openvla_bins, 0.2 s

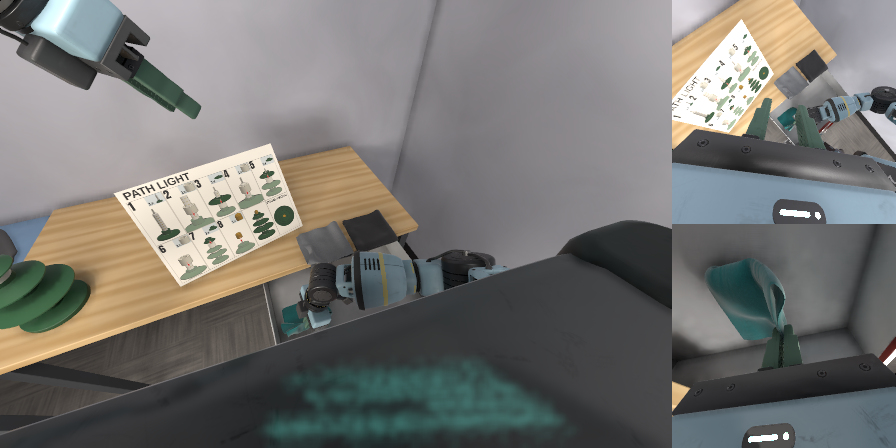R -83 289 661, -26 73 64, 39 68 -62, 3. L -206 -158 291, 28 18 94, 87 38 -32, 35. Base. Head -17 49. Camera 1433, 0 -66 -75

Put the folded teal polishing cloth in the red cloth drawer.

130 136 130 131 127 129 0 128 128 128 128 128 128 80 128 128 128 128 128
